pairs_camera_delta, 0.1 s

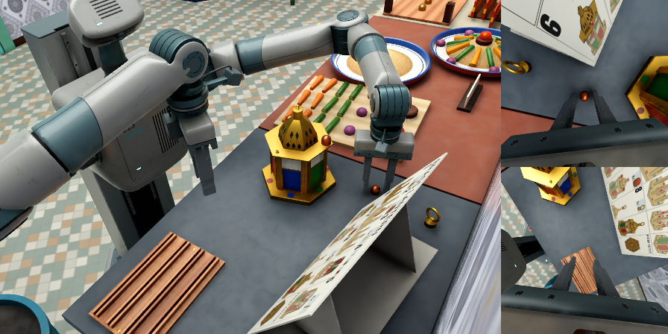R -87 24 810, 8 74 67, 35 61 -71, 42. L 318 52 1074, 8 74 67, -98 -8 20, 40. Base. Camera 794, -8 -74 -67

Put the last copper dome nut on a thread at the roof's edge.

R: position x=+0 y=+0 z=+0 | L: position x=+0 y=+0 z=+0 rotation rx=+0.5 ry=+0.0 rz=-0.1 grip=-36 | base forward=+0 left=+0 turn_left=+0.0
